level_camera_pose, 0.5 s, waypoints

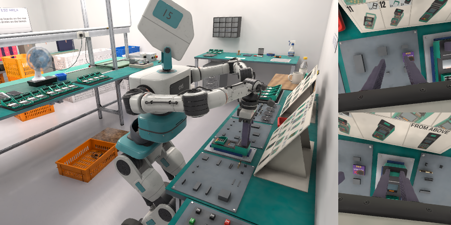R 332 541 933, 0 100 0, -51 0 -86, 27. L 399 530 1091, 15 98 -9, -51 0 -86, 52. Base. Camera 1361, -1 39 92, 100 3 0
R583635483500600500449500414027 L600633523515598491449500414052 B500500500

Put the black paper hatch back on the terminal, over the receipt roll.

R583636483500600500449500414052
